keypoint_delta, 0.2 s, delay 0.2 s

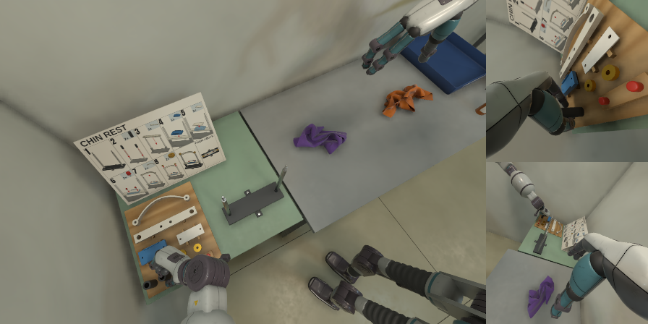R 376 402 447, 0 100 0, -98 0 -22, 119, tips 21 -14 152, 30 130 154, 6 130 155. L -267 790 -48, -44 76 -48, 73 0 -68, 15, tips 22 -34 153, 23 -85 154, 9 -54 93. Base. Camera 837, -2 91 40, 100 2 0

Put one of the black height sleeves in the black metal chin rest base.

R500500500t500500500i500500500m500500500 L500501500494499506507499495t500494500i500507500m500500500 B500500500
